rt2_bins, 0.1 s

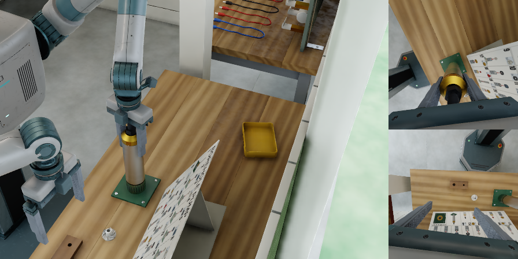R 541 -313 266, 0 0 -100, 0 100 0, 128. L 521 21 192, 0 -1 -100, 99 -14 0, 59. Base. Camera 1119 -796 1221, -32 65 -69, 89 46 2

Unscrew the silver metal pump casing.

0 128 128 128 128 128 128 0 128 128 128 128 128 128 107 128 128 128
